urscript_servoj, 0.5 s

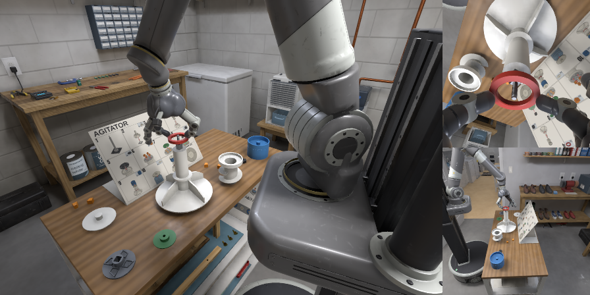R joints -28 17 -42 123 -23 44 -26, 489 -168 270, 3 -34 -94, 98 19 -3, 52, tips 0 -40 164, 30 95 176, 0 36 166, -30 95 176. Torso joints 796. Base. Camera 104 422 605, 31 -81 -49, -94 -35 -1
servoj([-0.4888, 0.3041, -0.7400, 2.1504, -0.4036, 0.7749, -0.4601])
rq_move(167)
set_thumb([0.000, -0.040, 0.164])
set_index([0.030, 0.095, 0.176])
set_middle([0.000, 0.036, 0.166])
set_ring([-0.030, 0.095, 0.176])
set_torso([0.796])
set_base([0.000, 0.000, 0.0000])

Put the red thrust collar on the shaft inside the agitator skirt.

servoj([-0.4630, 0.3539, -0.7139, 2.1740, -0.3556, 0.6896, -0.4390])
rq_move(193)
set_thumb([0.000, -0.028, 0.159])
set_middle([0.000, 0.019, 0.160])
set_base([0.000, 0.000, -0.0006])
